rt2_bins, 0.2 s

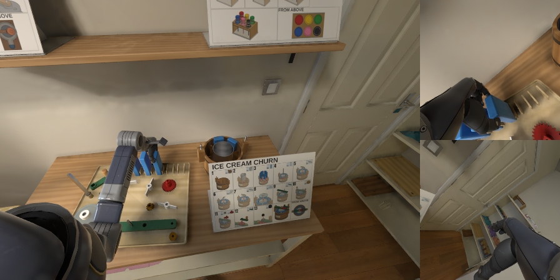R 357 -401 1280, 26 -33 -91, 89 -29 36, 96, tips 15 -12 123, 21 106 124, 4 106 125, -13 107 122, -28 104 102. L 547 423 988, -1 0 -100, -95 -33 1, 31, tips 15 -14 124, 15 -77 125, 6 -44 69, -10 -40 61, -21 -40 55. Base. Camera 112 22 1598, 69 20 -69, 28 -96 0

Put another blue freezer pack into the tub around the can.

0 128 128 128 128 128 128 0 128 128 128 128 128 128 128 128 128 128 128 128 128 128 128 128 128 132 128 128 128 211 128 128 128 128 128 128 128 128 127 128 128 127 128 128 127 128 128 128
